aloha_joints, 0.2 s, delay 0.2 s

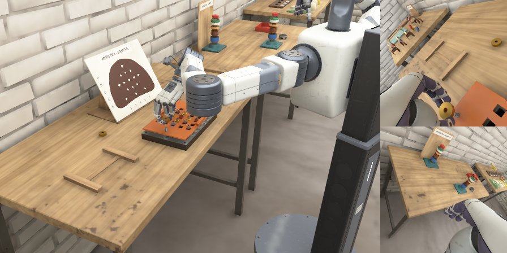R joints 120 75 -75 128 -94 113 -105, 398 -340 327, 0 0 -100, 88 -48 0, 96, tips 15 -12 123, 21 106 124, 4 106 125, -13 107 122, -28 104 102. L joints 92 87 -95 127 59 -112 128, 377 483 98, 1 1 -100, 5 -100 -1, 22, tips 15 -28 124, 24 -65 126, 6 -65 125, -10 -42 56, -22 -42 51. Torso joints 656. Base. Camera -548 1207 726, 64 -59 -49, -67 -74 0
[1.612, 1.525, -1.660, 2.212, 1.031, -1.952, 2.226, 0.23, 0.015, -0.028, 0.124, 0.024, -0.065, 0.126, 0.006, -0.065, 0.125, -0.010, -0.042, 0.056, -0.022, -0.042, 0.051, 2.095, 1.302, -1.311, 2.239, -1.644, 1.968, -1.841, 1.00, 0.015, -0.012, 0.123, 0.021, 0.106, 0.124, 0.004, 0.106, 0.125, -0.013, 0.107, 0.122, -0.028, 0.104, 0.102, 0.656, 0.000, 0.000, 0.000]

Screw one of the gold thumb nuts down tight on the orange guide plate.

[1.569, 1.524, -1.686, 2.218, 0.990, -1.908, 2.264, 0.08, 0.016, -0.041, 0.120, 0.023, -0.057, 0.123, 0.006, -0.059, 0.123, -0.010, -0.042, 0.056, -0.021, -0.041, 0.051, 2.095, 1.303, -1.311, 2.240, -1.643, 1.969, -1.841, 1.00, 0.015, -0.012, 0.123, 0.021, 0.106, 0.124, 0.004, 0.106, 0.125, -0.013, 0.107, 0.122, -0.028, 0.104, 0.102, 0.656, 0.000, 0.000, 0.000]
